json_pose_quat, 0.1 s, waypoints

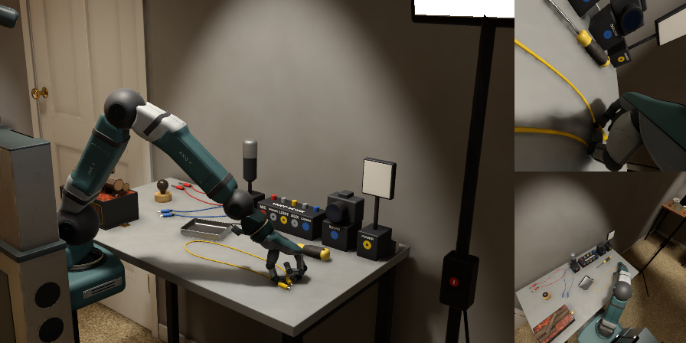R 358 -472 -2, -19 -32 -93, 86 -51 0, 2, tips 18 33 105, 19 57 107, 6 43 69. Camera -636 -1294 669, 70 66 -28, 69 -73 1
{"arm": {"position": [0.358, -0.472, -0.002], "rotation": [0.094, 0.852, 0.487, -0.166], "gripper": 0.002, "thumb": [0.018, 0.033, 0.105], "index": [0.019, 0.057, 0.107], "middle": [0.006, 0.043, 0.069]}}

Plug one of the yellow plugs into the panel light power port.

{"arm": {"position": [0.358, -0.473, -0.002], "rotation": [0.112, 0.836, 0.504, -0.183], "gripper": 0.001, "thumb": [0.018, 0.034, 0.105]}}
